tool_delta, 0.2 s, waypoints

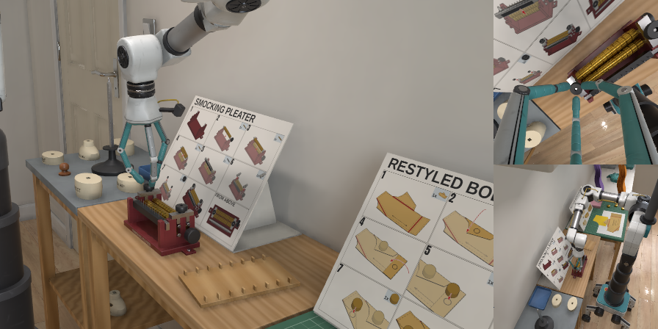R -217 390 1204, 3 99 13, -58 12 -80, 24, tips 0 -18 198, 16 8 199, -15 10 199. Camera 500, 1 28 96, 100 -3 0

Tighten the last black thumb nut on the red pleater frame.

R500499482520493504513t500494500i507504500m493503500
